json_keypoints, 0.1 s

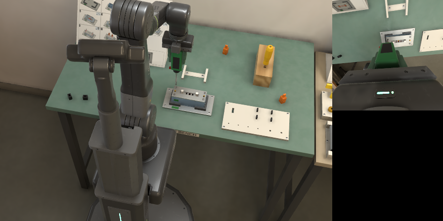R 366 -84 236, 0 0 -100, -2 -100 0, 42. Base. Camera -758 -253 1432, 59 11 -80, 20 -98 2
{"arm": {"points": [365.4, -83.8, 355.8, 366.3, -53.3, 235.7, 364.9, -115.1, 235.9]}, "base": [0.0, 0.0, 0.000]}

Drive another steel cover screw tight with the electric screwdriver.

{"arm": {"points": [365.7, -83.9, 348.5, 366.5, -58.3, 228.4, 365.4, -110.4, 228.6]}, "base": [-0.2, 0.1, 0.000]}
